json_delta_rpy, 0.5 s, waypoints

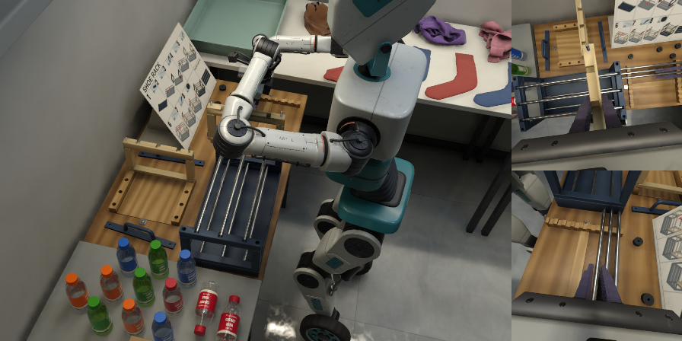R 501 -233 777, -8 52 -85, 99 15 0, 18. L 401 88 1052, 19 4 -98, 19 -98 0, 24. Base. Camera -28 1222 2174, 21 -63 -75, -93 -37 4

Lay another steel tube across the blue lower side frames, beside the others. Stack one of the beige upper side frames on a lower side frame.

{"right": {"position": {"x": 0.5, "y": 0.2, "z": 0.0}, "rotation": {"roll": -0.1, "pitch": -0.1, "yaw": 0.0}}, "left": {"position": {"x": 8.5, "y": -53.6, "z": -1.6}, "rotation": {"roll": -0.1, "pitch": 0.0, "yaw": -0.5}, "grip": 0.00}}
